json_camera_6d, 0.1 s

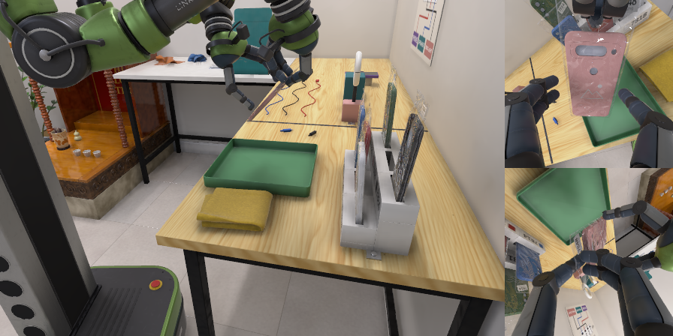R 65 -187 658, -5 42 91, -79 -57 22, 0, tips 0 -13 147, 12 -3 135, -12 -3 137. L 25 -181 739, 68 70 23, -61 71 -35, 88, tips 0 53 145, 12 -52 147, -12 -52 147. Base. Camera 1203, -4 -88 -47
{"right": {"position": [0.065, -0.187, 0.658], "rotation": [-0.611, 0.707, -0.357, -0.790, -0.571, 0.222], "gripper": 0.000, "thumb": [0.000, -0.013, 0.147], "index": [0.012, -0.003, 0.135], "middle": [-0.012, -0.003, 0.137]}, "left": {"position": [0.025, -0.181, 0.739], "rotation": [0.408, -0.099, -0.908, -0.612, 0.708, -0.352], "gripper": 0.088, "thumb": [0.000, 0.053, 0.145], "index": [0.012, -0.052, 0.147], "middle": [-0.012, -0.052, 0.147]}, "base": [0.000, 0.000, 0.000]}

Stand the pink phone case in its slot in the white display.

{"right": {"position": [0.065, -0.187, 0.658], "rotation": [-0.611, 0.706, -0.357, -0.790, -0.572, 0.221], "gripper": 0.000, "thumb": [0.000, 0.007, 0.138], "index": [0.012, -0.017, 0.125], "middle": [-0.012, -0.016, 0.127]}, "left": {"position": [0.021, -0.185, 0.738], "rotation": [0.408, -0.098, -0.908, -0.612, 0.708, -0.352], "gripper": 0.088, "thumb": [0.000, 0.053, 0.145], "index": [0.012, -0.052, 0.147], "middle": [-0.012, -0.052, 0.147]}, "base": [0.000, 0.000, 0.000]}
